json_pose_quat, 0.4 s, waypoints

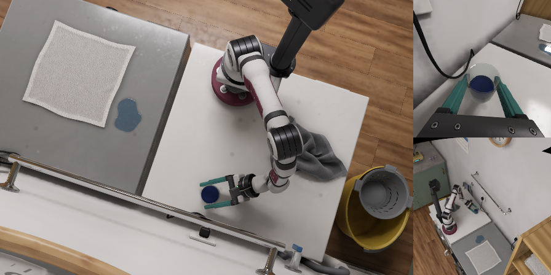R 383 19 32, 41 -71 -57, -87 -50 0, 58. Camera 377 12 1441, -12 -3 -99, -31 95 0
{"arm": {"position": [0.383, 0.019, 0.032], "rotation": [0.230, 0.768, -0.443, 0.401], "gripper": 0.058}}

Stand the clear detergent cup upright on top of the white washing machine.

{"arm": {"gripper": 0.080}}
